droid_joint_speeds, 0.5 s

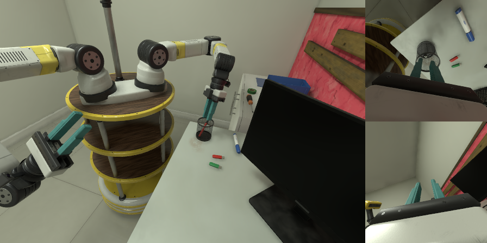R joints 60 71 39 102 57 99 -112, 528 -185 319, 7 75 66, 83 32 -45, 32. L joints 103 79 93 135 102 -75 120, 383 321 117, 12 -28 -95, 99 0 13, 24. Camera 938 -121 571, -72 39 -58, 45 89 5

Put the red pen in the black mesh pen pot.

[0.00, 0.00, 0.00, 0.00, 0.00, 0.00, 0.00, 0.71, 0.04, -0.10, 0.22, -0.04, 0.23, -0.10, -0.04, 0.78]
